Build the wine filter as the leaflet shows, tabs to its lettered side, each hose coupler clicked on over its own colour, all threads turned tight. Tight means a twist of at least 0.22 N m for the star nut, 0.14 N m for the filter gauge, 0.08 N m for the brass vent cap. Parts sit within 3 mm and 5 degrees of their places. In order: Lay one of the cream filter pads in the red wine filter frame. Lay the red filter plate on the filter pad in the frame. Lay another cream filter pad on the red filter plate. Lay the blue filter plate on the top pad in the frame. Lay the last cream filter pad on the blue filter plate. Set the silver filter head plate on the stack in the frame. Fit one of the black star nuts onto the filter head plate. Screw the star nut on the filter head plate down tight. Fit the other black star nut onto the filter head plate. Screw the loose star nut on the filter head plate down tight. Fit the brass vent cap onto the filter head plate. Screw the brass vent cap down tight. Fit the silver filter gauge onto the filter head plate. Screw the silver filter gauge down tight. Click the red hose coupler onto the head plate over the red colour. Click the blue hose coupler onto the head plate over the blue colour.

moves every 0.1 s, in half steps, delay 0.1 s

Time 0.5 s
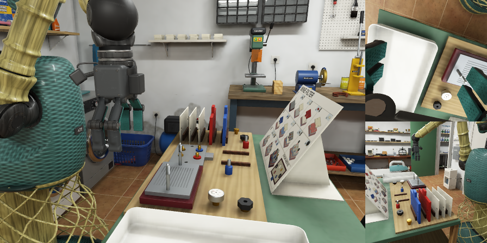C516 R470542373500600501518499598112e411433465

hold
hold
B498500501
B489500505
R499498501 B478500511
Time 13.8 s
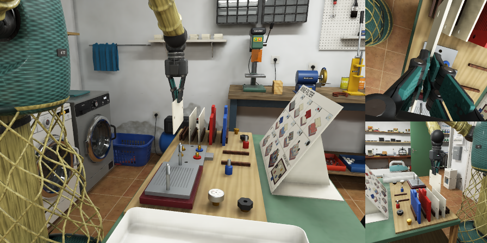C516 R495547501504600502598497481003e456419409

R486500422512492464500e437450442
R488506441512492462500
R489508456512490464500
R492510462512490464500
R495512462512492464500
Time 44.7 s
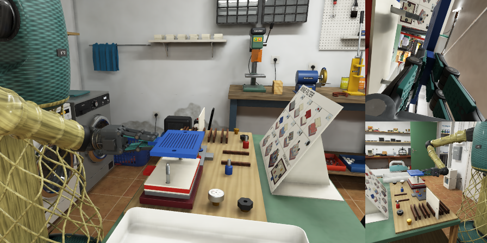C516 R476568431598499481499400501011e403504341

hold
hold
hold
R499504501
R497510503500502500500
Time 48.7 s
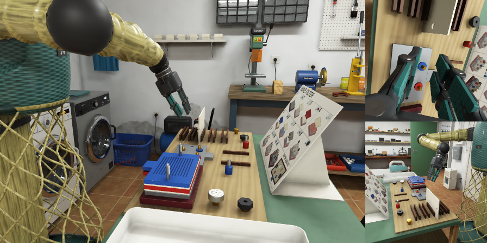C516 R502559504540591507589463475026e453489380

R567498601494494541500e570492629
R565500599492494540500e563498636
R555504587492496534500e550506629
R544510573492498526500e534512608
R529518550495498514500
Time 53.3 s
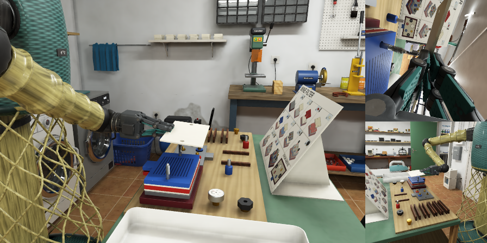C516 R488563444598511481510401497003e420499350

R465532433
R472526445
R480518461500500503500
R491508480
hold
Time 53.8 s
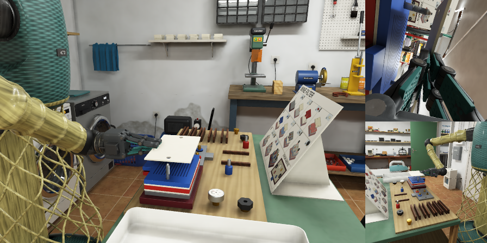C516 R479570427598501481501400500003e408499342

hold
hold
hold
R499506501500500503500
R499510501
R499516501500500506500
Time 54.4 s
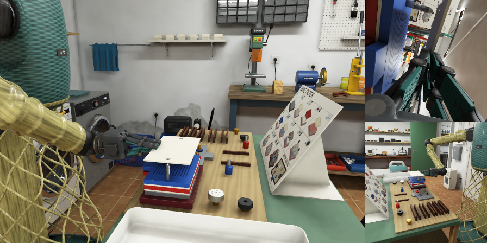C516 R479571427598502481502400500003e407499341

R500520503500500506500
R500522503494500509500e503506503
R503522503489500514500e504500501
R503516503492500517500
R501510501499500516500
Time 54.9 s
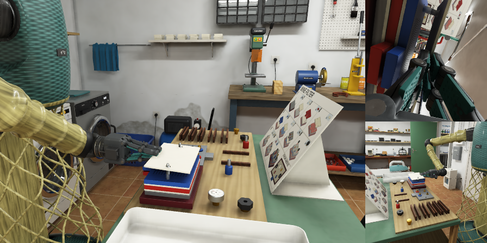C516 R479576427598509481509401504003e408500342

R501504501510500513500
R501502501517500508500
hold
R501498501504500501500
hold
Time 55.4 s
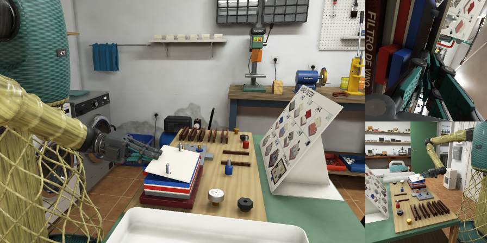C516 R479578427596519481519402497003e406497341

hold
R501500501501500499510
R501500501501500499508
hold
hold
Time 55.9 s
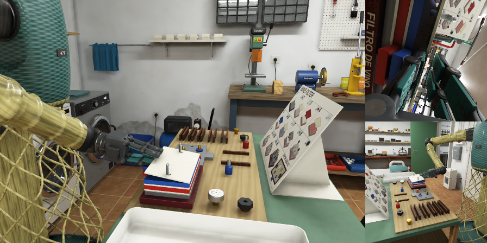C516 R480578427596520482520402496015e406497340

R496498501
R479498505
R465496513500500503500
R479478536502500510500
R505458558503500520514
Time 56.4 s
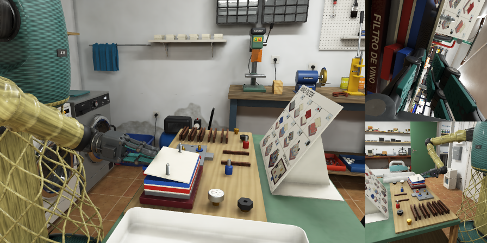C516 R476577428596521482520402496014e405498340

R529454576502498535500
R541460581498494548538e566448530
R539476572492488554500e553448523
R535492556490484557540e551440527
R533500549490482560530e559424534
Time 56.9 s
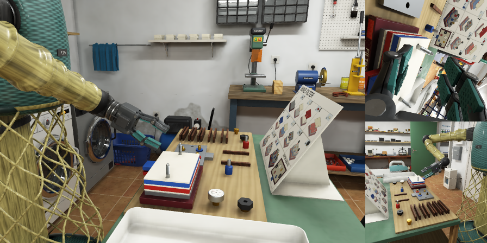C516 R482568446584551485552415499057e418488346

R536502549488482561500e566420544
R539504552490478562520
R543504553490474562500e565438557
R547502552491470561515e562456560
R557502553495462559500e562466566
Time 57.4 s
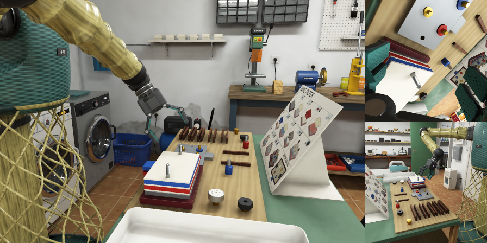C516 R492568460548587490587455521107e436469359

R566502556501454557500e559474566
R562512551505456547500
R550524543505466535500
R532540528502478521500
R516552515502490510500
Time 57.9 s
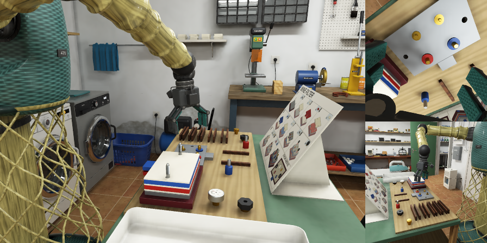C516 R507571474506600499584495554112e451465377

R507556510
R502556510
R502552507
R500546506
R501528504
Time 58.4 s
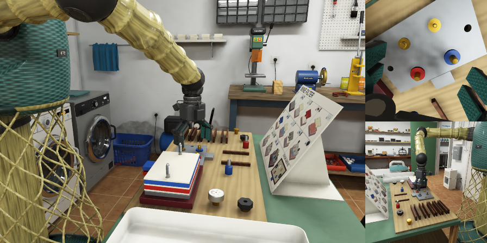C516 R510584477501600500582499557112e456474383

hold
hold
hold
R499508499501498501500
R499516499501498504500
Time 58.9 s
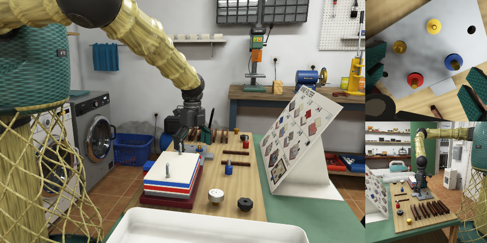C516 R510589478502600500582499557112e457476384

R499518499e499520499
R500514500501500501500
hold
hold
hold
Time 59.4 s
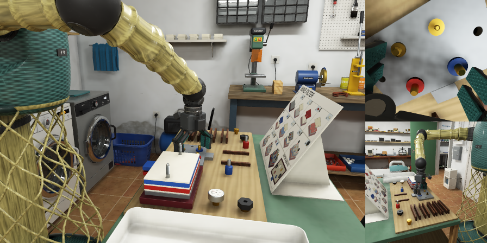C516 R510593477500600501582500558112e456479384

R500500500500500500468
hold
hold
hold
hold
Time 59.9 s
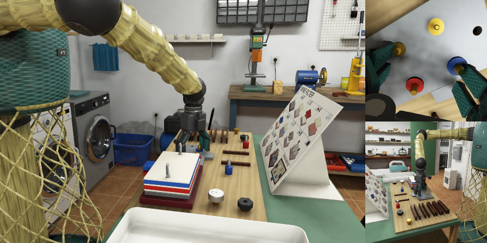C516 R510593477500600501582500558097e456479384

R499500501
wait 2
R499478501
R499454499500506500500
R499434496500528500500
R494424492499550499500
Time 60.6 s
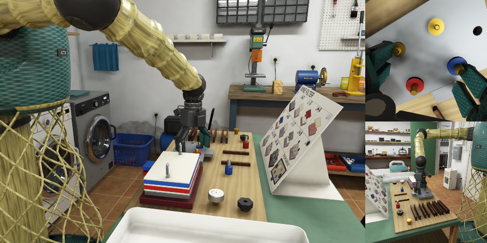C516 R510589477500600501583500556098e456477383

R494428486499564499500
R494436483500570500500e481472476
R491444478501572501500e478480473
R490446470500572500500
R488450466501572499500
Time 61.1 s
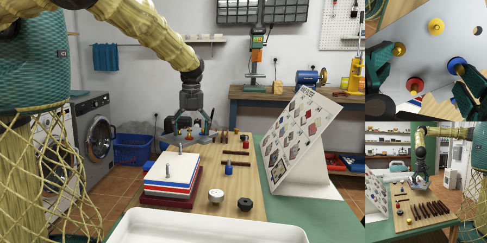C516 R508571472500600500600500493097e451468377

R484454465501572499500
R482458461500572500500
R484462456500572500500e465486464
R484468454501572499500
R482472452503572500500
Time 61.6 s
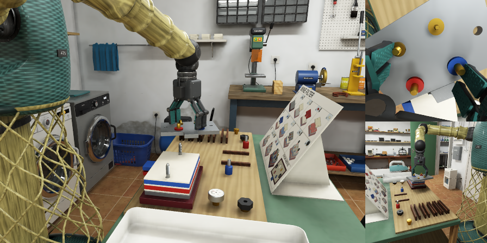C516 R504562462500600499576499435098e443462367

R479476452501572501500
R481478451500572500500
R481482451500572497500e457498464
R478486448501572499500
R478490445500572500500
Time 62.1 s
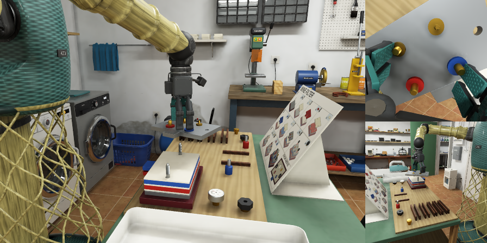C516 R499557447501600500510500400097e432459357

R479492447500572500500
R481498451500572500500
R481502451500572500500
R482510452499570499500e461514471
R484516456499566499500
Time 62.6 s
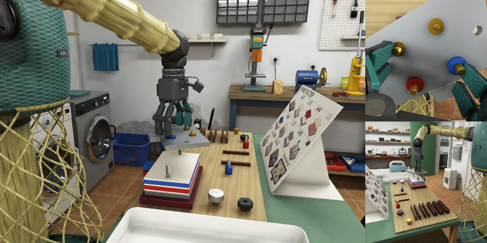C516 R494557434500600500449500414097e420460348

R487516468499554499500
R491512480500538500500
R496504493500518500500
R497496500499504499500
hold
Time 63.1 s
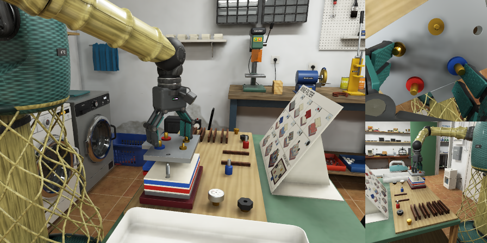C516 R491562426499600500417500444097e414463343

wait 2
R500494503
R499494504
R499492504
R499492504
hold
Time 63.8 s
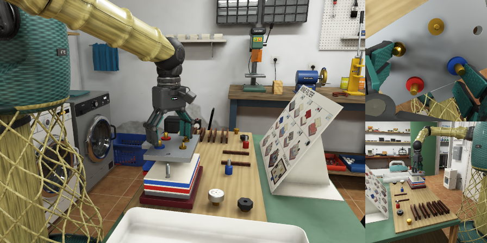C516 R491562426500600500418500443097e414463343

hold
hold
R500504503500502500500
R500514503
R501518501501502501500
R501516501
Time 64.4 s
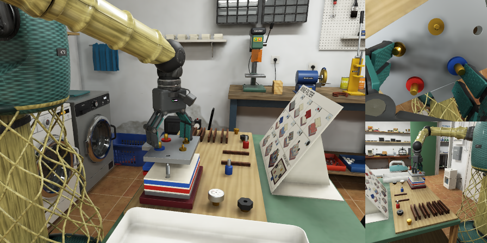C516 R491564426499600500417499444097e415463344

R501518501499500504500
R501522504496500507500
R501524504494500506500
R501522504497500500500
R500518500501500493500
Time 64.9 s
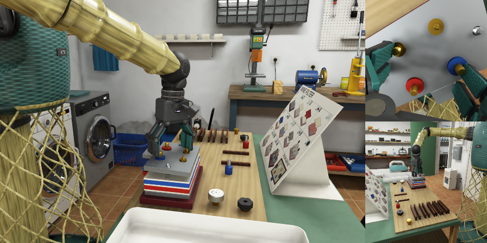C516 R492571426495600499417495444098e419466346

R499512499505500489500
R499508499
R500508500
hold
R501508501501500496500
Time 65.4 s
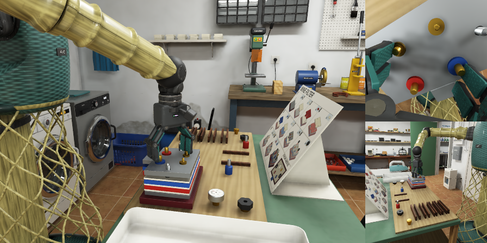C516 R491574426498600500417498444098e418467345

hold
R500506500503500497500
hold
R500498500504500499500
R500490500506500497500
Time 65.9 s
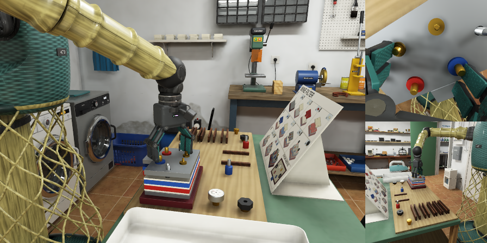C516 R491574426499600499417499444098e418467345

R499484499506500497500
R499478499506500497500
R499482501e486506492
Re494508497
hold
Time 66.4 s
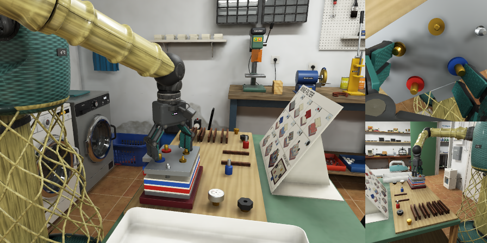C516 R491572426500600504417502444098e414468343

hold
hold
hold
R499492501
hold
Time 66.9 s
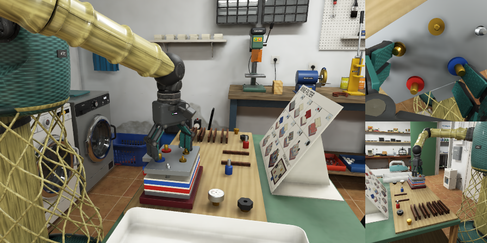C516 R491572426500600504417502444098e414468343

hold
hold
R499494501497500506500
R500494503497500511500
R503500503
R501508501
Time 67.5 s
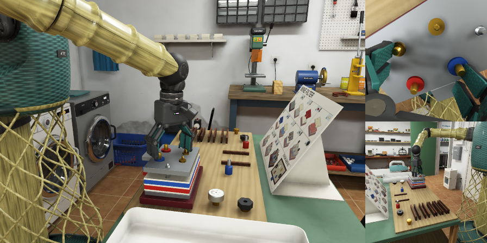C516 R491572426495600503417497444098e416468344

R497512500503500494500
R496510499504498490500
R496504499
hold
R499496501500500500500
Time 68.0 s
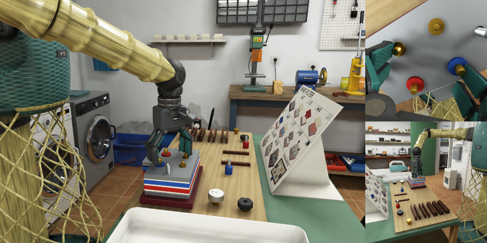C516 R491575426499600505417502444098e415469343

hold
R499502501500500500514
hold
hold
hold
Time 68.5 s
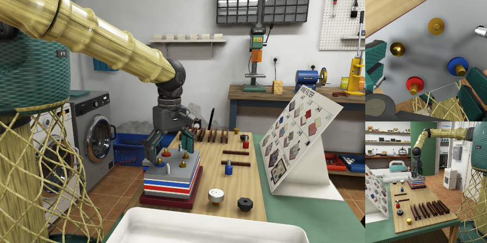C516 R491575426499600505417502444112e415470343

R499496501
R500478500
R506460497499492499488
R522458486494464497500
R543466472490438496476
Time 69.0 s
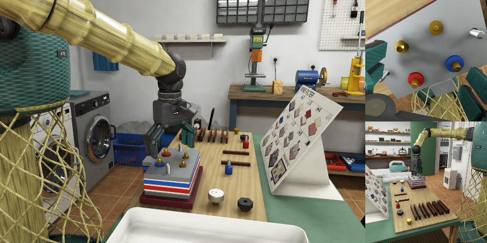C516 R492570425499600504421502439105e414468343

R559480465493424499500
R563492461496420501485
R563502458499418501500e520508511
R562508459500418500485e520514511
R563512461499418499500e523512514
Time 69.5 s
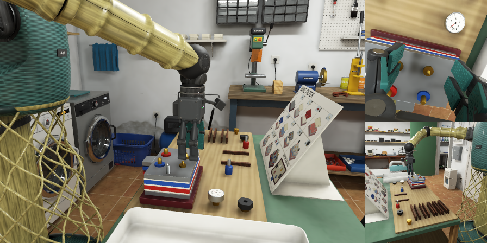C516 R508567415499600501482500402071e419465346

R563516461499416499500e526514517
R564518459500416500491e527516518
R563522461500416500500e529520519
R560526461500418500500
R559530465500416497500
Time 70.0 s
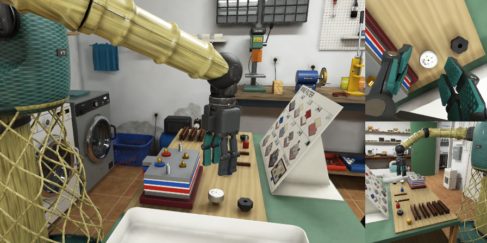C516 R526572404499600500557501418052e426469351

R556538465500416497500
R549544470499420499500
R538546475500430500500
R522540486499454499500
R510532493499478499500
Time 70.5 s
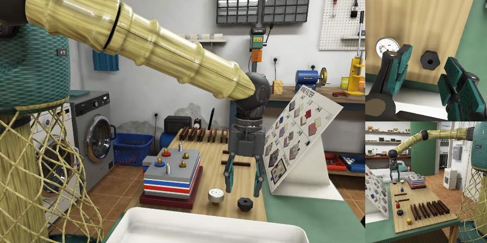C516 R539583395499600501597501474052e434476358

R501516501
hold
hold
hold
R501510499
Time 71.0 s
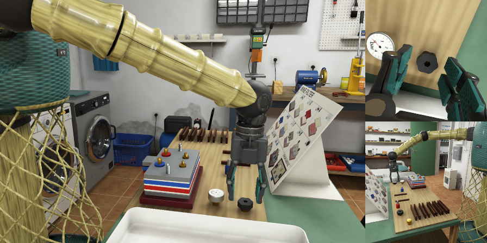C516 R539586395500600500598500480052e435479359

R501520499
R503524500
R503518500
R500510500
R500504500499498499500
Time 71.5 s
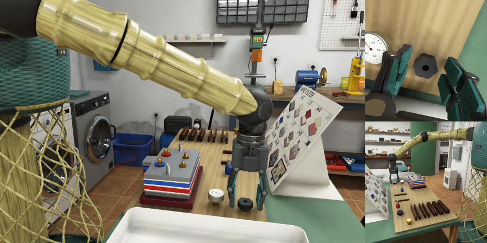C516 R540591395500600500598500480052e437481360

R500500500
R499498501500500500460e497508497
R499498501500500500460
R499500501500500500460
R500498500500500500490
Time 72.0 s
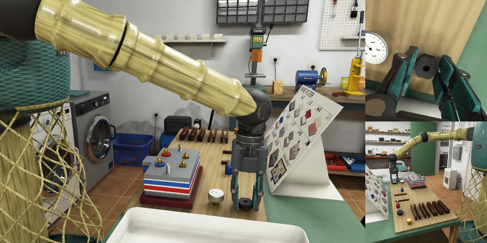C516 R540591395500600500598500481034e436482360

R500498500500500500490
R501498501500500500490
hold
R499500501
hold
hold
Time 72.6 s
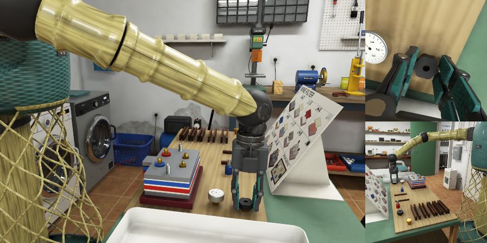C516 R540591394500600500598500480034e436482360

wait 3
R500500500
hold
hold
R499478501500498500500
R494456503500490500500
R475444506500462500500
R452444512500434500500
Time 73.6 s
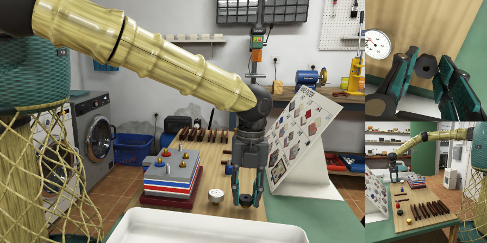C516 R540587394500600500599500484034e435480358

R439446514500418500500
R432452515500412503500
R428456517500410503500
R427458518500408503500e443484461
R424460518500408503500
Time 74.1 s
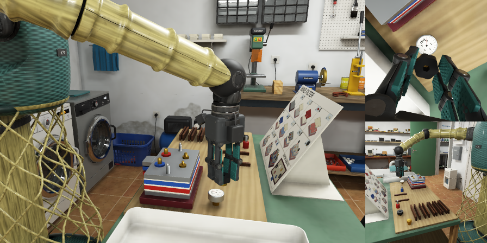C516 R526575397501600500588499547034e422471348

R425462517499408501500
R422464517499408501500
R424466518500410503500
R427472518500414503500e447492474
R432478515500422503500e456500479
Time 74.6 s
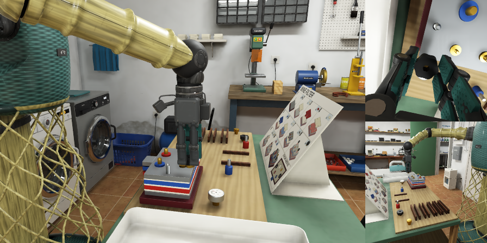C516 R503564402501600500514500599034e407467339

R446488512500440503500
R465496510499460501500
R483502506499480501500
R494500503
hold
